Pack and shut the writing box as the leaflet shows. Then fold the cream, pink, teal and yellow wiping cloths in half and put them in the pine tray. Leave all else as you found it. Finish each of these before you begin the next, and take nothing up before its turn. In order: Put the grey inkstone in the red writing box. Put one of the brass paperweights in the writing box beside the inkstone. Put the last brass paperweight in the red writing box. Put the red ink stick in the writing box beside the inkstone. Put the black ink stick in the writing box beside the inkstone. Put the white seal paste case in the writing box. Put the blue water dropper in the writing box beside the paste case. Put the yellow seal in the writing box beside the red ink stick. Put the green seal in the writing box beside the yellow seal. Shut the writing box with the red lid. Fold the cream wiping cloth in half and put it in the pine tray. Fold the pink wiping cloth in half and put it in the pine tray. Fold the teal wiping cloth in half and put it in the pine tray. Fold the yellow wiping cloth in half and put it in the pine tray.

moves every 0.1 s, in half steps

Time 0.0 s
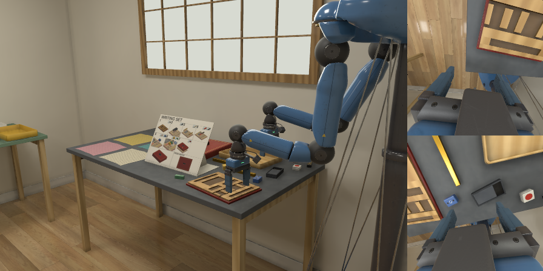C514 R582632671500600500575500566094e655586643 L533641583500600500575500566094e608595558

hold
B502500500
B507500500
B514500500
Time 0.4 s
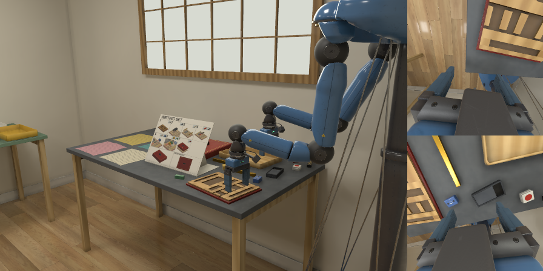C514 R581632672500600500575500566094e654586644 L532641584500600500575500566094e607595559

B520500500
B526500500
B530500500
B533500500
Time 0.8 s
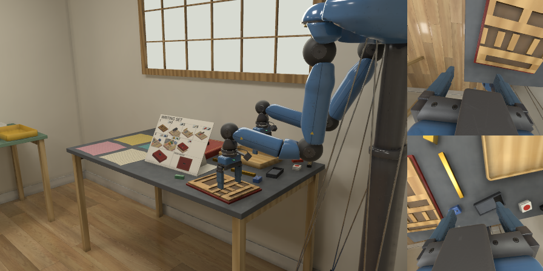C514 R573632682500600500575500566094e647586652 L524641593500600500575500566094e600595567

B534500500
B534500500
B532500500
B529500501
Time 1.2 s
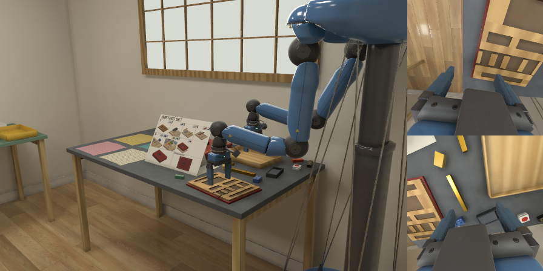C514 R563632693500600500575500566094e637586663 L514641604500600500575500566094e590595578

B525500501
B520500500
B514500500
B507500500
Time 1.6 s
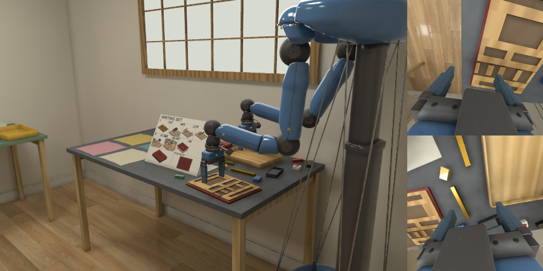C514 R557633699500600500575500567094e631586670 L508642610500600500575500567094e584595585

hold
hold
hold
hold
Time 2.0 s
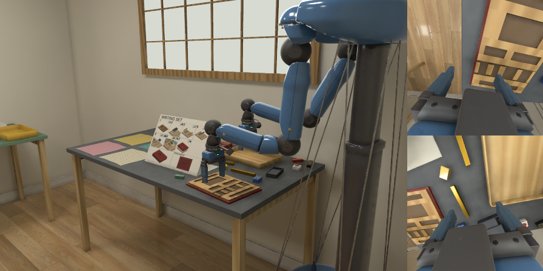C514 R558632698500600500575500567094e631586670 L509641609500600500575500567094e584595585

hold
hold
L495496507500504500500
L492490512503508500500
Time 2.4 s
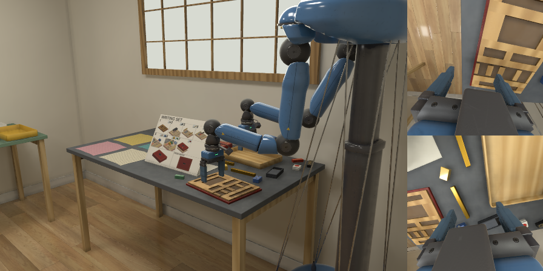C514 R557632699500600500575500567094e631586670 L508641611500600500576500565094e583595585

R502498499 L484482524504516502500
L476474536505522503500
L468468546507528502500
L465464551508532501500
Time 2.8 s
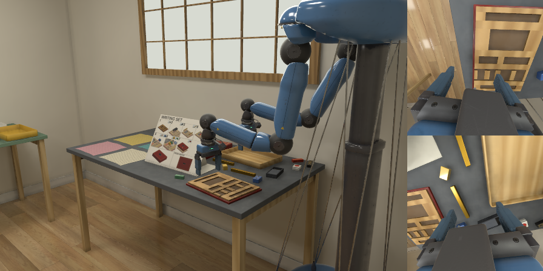C514 R557632699500600500575500567094e631586670 L502635619499600505587499550094e577595588

L463462555510532502500
L465462554508532503500
L465462554508534503500
L465462554510534502500
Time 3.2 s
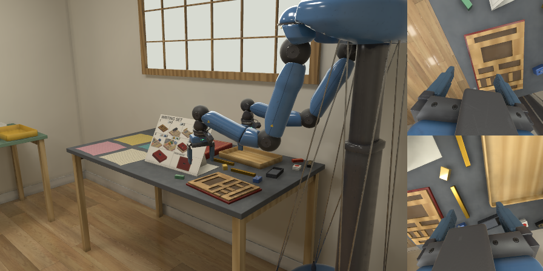C514 R557632699500600500575500567094e631586670 L494627632499599512597498526094e566592593

L466466556510532502500
L467468557508532503500
L467470557508532503500
L468472559511532504500
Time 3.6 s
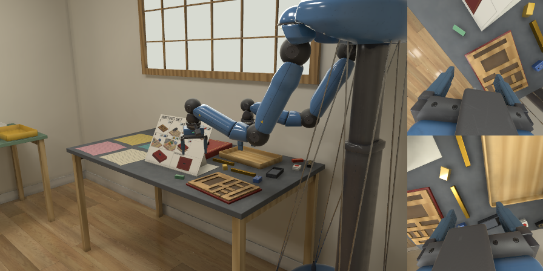C514 R557632699500600500575500567094e631586670 L487620644501598518600499501094e555588599

L471474559513532502500
L473476557516532500500
L474478556516530500500
L474480556516530500500
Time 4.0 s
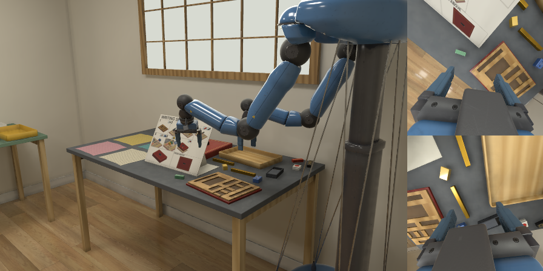C514 R557632699500600500575500567094e631586670 L481615657506596528597500477094e546583605

L477482556517530498500
L477482556517530498500
L477484559516530500500
L478486561516530500500
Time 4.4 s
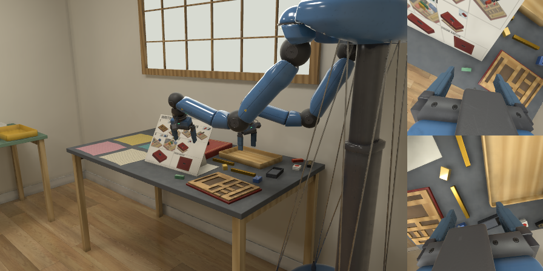C514 R557632699500600500575500567094e631586670 L475611670515592537589503455094e537575611

L480486559514530498500
L480486559516530500500
L478486558517530498500
L477488556517530498500
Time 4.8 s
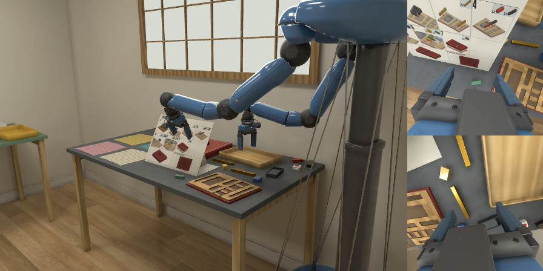C514 R557632699500600500575500567094e631586670 L471609683526586543576509436094e526564618

L479488552513526500500
L485490544510522499500
L490492532508516501500
L496496517506508500500
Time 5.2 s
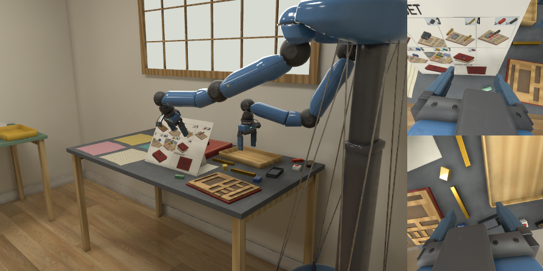C514 R557632699500600500575500567094e631586670 L468607692533583545566514426094e517545625

L500498506503504500500
hold
hold
hold
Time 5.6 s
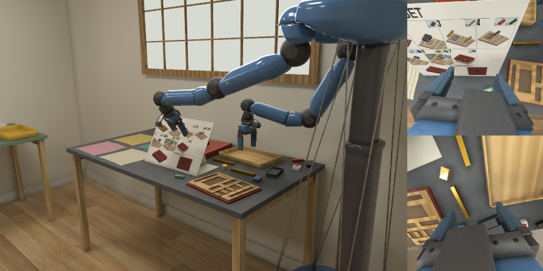C514 R557632699500600500575500567094e631586670 L468607693534583545565515425094e515542626

hold
hold
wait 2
L504502489499496498500
L506506476497492500500
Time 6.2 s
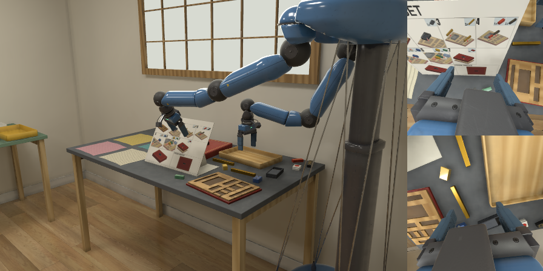C514 R557632699500600500575500567094e631586670 L468607691533583545566514426094e516544625

L512512458493486501500
L519516442490480501500
L527522424489476499500
L528526413486472499500
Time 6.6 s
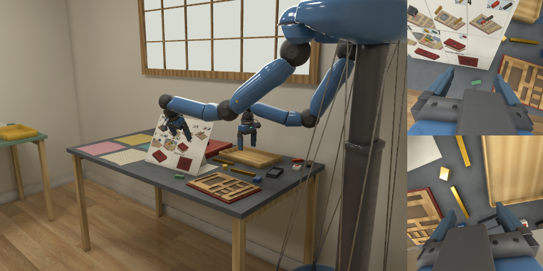C514 R557632699500600500575500567094e631586670 L472611677525586543577509437094e526564616

L530526409486470499500
L530526409486470499500
L533526409484470500500
L534526410484470500500
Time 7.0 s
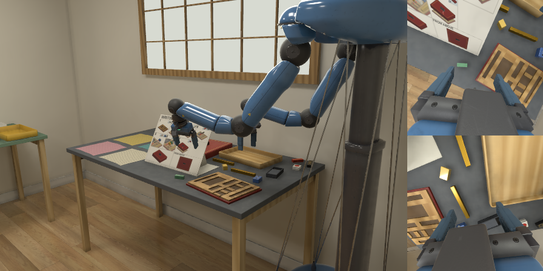C514 R557632699500600500575500567094e631586670 L479617657515591538590503456094e540580605

L538524412484470500500
L542522411486470499500
L546518413486470499500
L550516417487472498500
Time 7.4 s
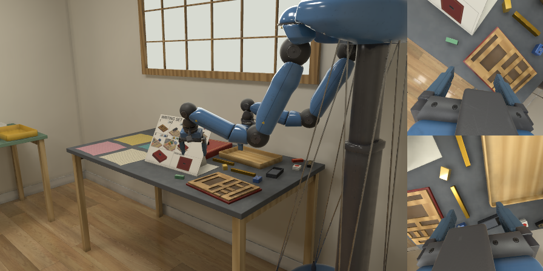C514 R557632699500600500575500567094e631586670 L489621638507595531598500478094e555589595

L553516420489474499500
L557514422490474501500
L560512422490474501500
L563510423489474499500
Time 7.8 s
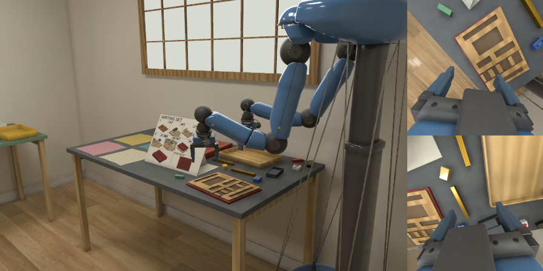C514 R557632699500600500575500567094e631586670 L502624620501597525600499499094e572594588

L564510424489474499500
L563510425489474499500
L556508433490476498500
L548508443492480499500
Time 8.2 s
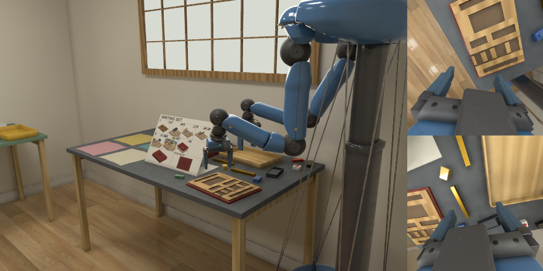C514 R557632699500600500575500567094e631586670 L515626604498598518598499518094e589595584

L536506459493486501500
L523504475496492501500
L510502487499496498500
hold
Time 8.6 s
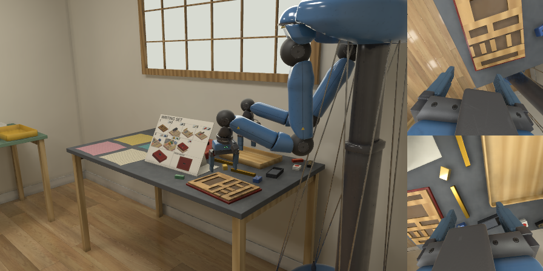C514 R557632699500600500575500567094e631586670 L519627599496599516597500524094e596595583

hold
hold
hold
hold
B500501508
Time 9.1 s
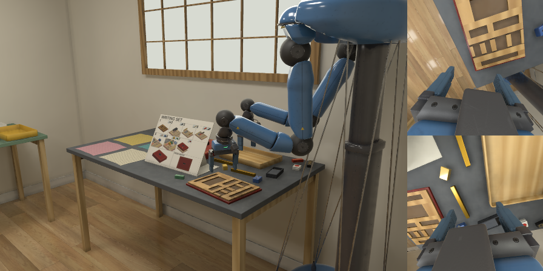C514 R557632699500600500575500567094e631586670 L519627599497599515597500524094e596595583

B500502523
B501503540
B502505553
L499500498 B503506562
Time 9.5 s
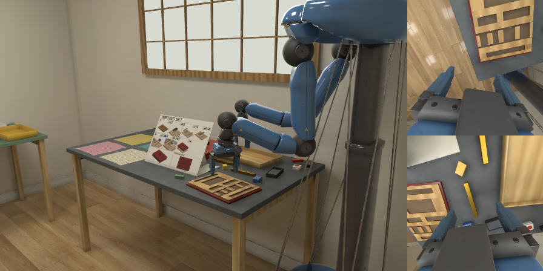C514 R546632689500600500567500574094e622586668 L519627586495599515594500534094e597595578

B503506566
B503505564
B503505558
B502504547
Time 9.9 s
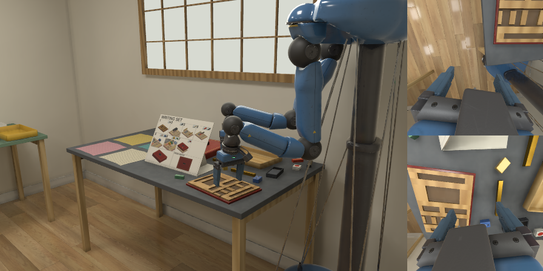C514 R529632668500600500551500586094e608586662 L522627562492599514586499552094e601595569

B501503533
B500501516
hold
hold
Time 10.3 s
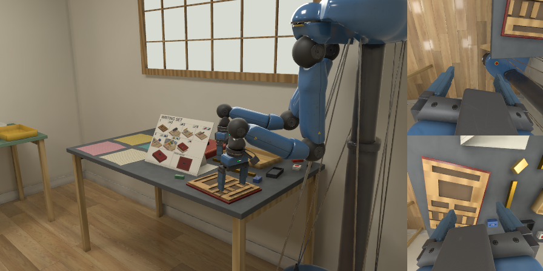C514 R524632660500600500546500589094e603586660 L525627554491599514582499557094e602595567

hold
hold
hold
hold
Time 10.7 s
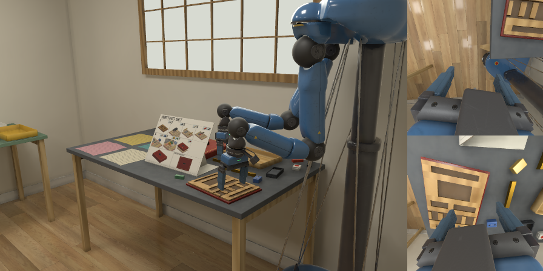C514 R525632661500600500546500589094e604586660 L525627554491599513582500557094e602595567

R500506500e500506500 L500506500e500506500
R500520500e500522500 L500520500e500522500
R501534502e500536500 L501534502e500536500
R500538500e500540500 L500538500e500540500
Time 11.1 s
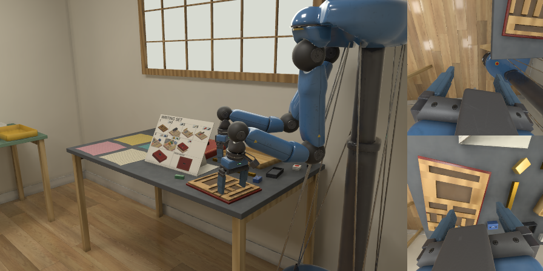C514 R525637661500600500546500589094e603591660 L525631554491599513582500557094e602599567

R500530500e500534500 L500530500e500534500
R500516500e500518500 L500516500e500518500
hold
hold
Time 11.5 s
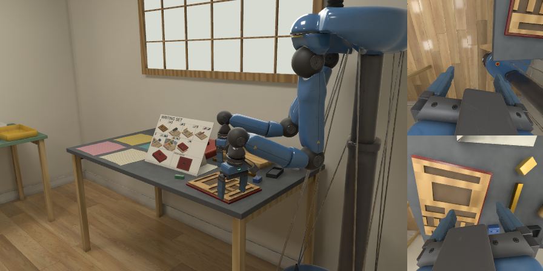C514 R524641661500600500546500589094e603595660 L524635554491599513582499557094e602604567

R502500499
hold
R500500500500500500486
R504500501500496500500
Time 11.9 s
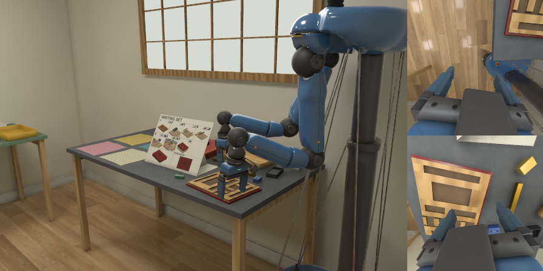C514 R525641661500600500545500589094e604595660 L524635554491599513582500557094e602603567

R511500502500492500500
R524500508500486500500
R538500512500478500500
R548502515500472500500
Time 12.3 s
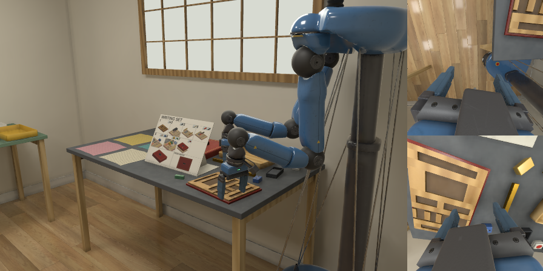C514 R530641662500600500536500593080e608597661 L524636554491599513582499557094e602603567

R555502517500466500500
R557502516500464500500
R557500516500464500500
R557502518500464500500
